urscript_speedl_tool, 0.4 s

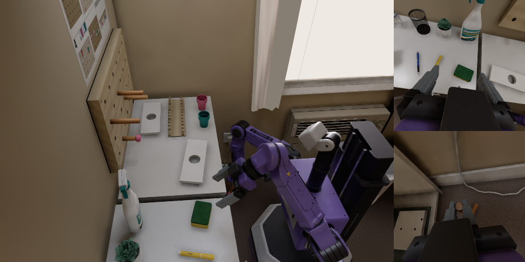R 195 1547 1269, -18 68 71, 98 6 19, 18. L 59 771 570, -71 71 -5, -6 0 100, 94. Base. Camera 1723, -1 67 74, 100 2 0

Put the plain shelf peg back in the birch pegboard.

speedl(in_tool([0.004, 0.000, -0.004, 0.01, 0.00, 0.00]), a=5) # right
rq_move(255) # right
speedl(in_tool([0.004, 0.000, -0.003, 0.00, 0.00, 0.00]), a=5) # left
rq_move(0) # left
set_base([0.000, 0.000, 0.000])
